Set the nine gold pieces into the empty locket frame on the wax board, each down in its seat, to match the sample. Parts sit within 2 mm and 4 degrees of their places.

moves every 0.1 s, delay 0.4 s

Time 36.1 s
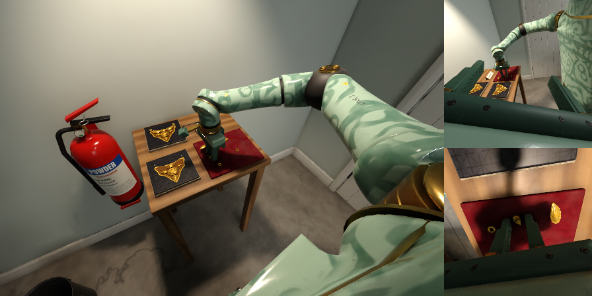C546 R490621357500600500446500584024e558545340 L413537250581507558551541424110e395591181

R500490500500500500500
R496484498500501500500
R488480494500502500500
R476481487500504500500
R462485481500505500500
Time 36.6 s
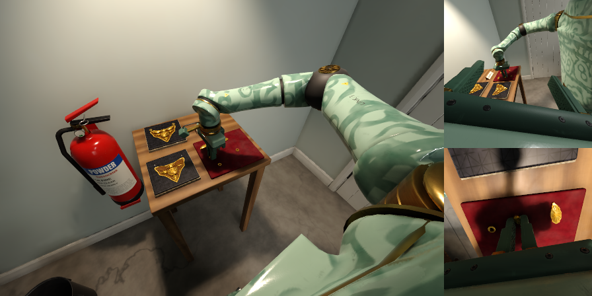C546 R490621356500600500446500584011e558545340 L413537250581507558551541424110e395591181

R455494478500505500500
R455502477500505500500
R464508481500504500500
R475509487500503500500
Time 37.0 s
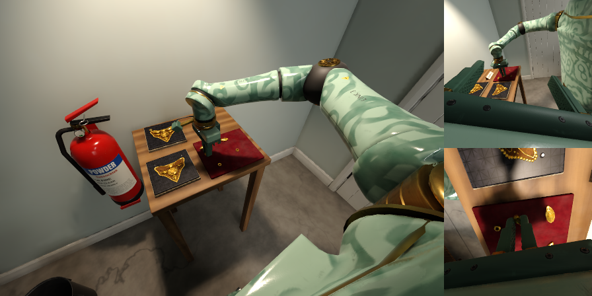C546 R485614354500600500449500586011e554542341 L413537250581507558551541424110e395591181

R486508493500502501500
R495504497
hold
hold
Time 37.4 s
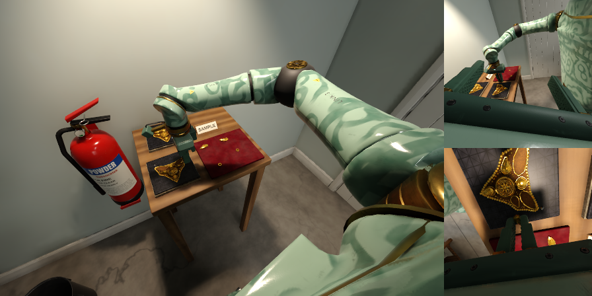C546 R467614345500600500455500589011e538543340 L413537250581507558551541424110e395591181

hold
R500503500
R500507500
R500508500
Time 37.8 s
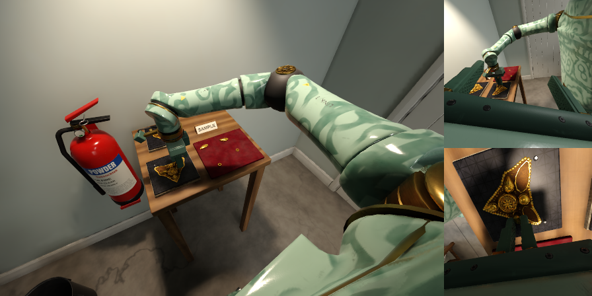C546 R464616343500600500457500590011e534545339 L413537250581507558551541424110e395591181

R501506500
hold
hold
hold
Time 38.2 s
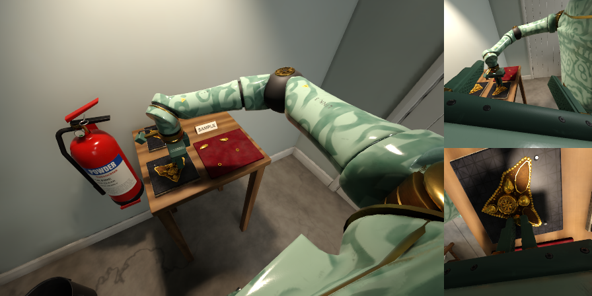C546 R463618343500600500457500590011e534546339 L413537250581507558551541424110e395591181

R500500499500500500518
hold
hold
hold
R500499500
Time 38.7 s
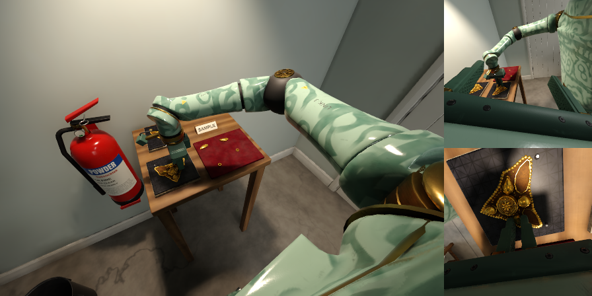C546 R464619343500600500457500590011e534547338 L413537250581507558551541424110e395591181

R500494500
R501488501
R508485507500501500500
R516486515500502500500
R526490525500503500500
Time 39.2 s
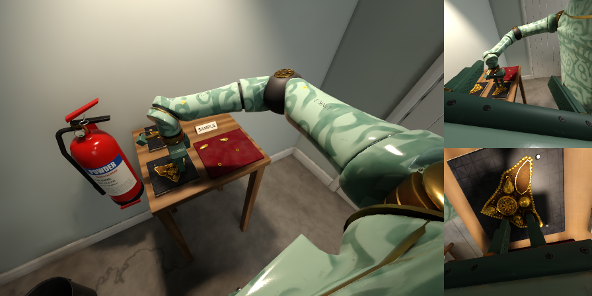C546 R464619343500600500457500590029e534547338 L413537250581507558551541424110e395591181

R533494532500503500500
R536496535500504500500
R536498535500504500500
R537500535500504499500
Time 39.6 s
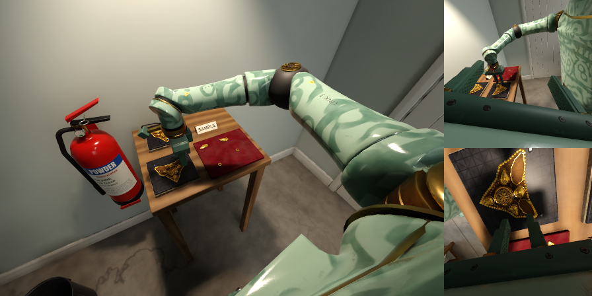C546 R467613346500600500458500591029e538543340 L413537250581507558551541424110e395591181

R536502535500504499500
R533505532500504500500
R530507529500503500500
R523508522500502500500
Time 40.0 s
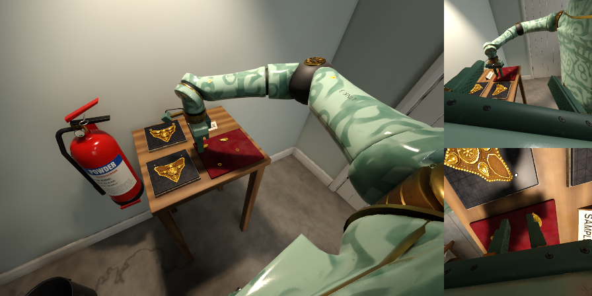C546 R481612361499600500463500593029e550542341 L413537250581507558551541424110e395591181

R515507514501502500500
R507504507
hold
hold
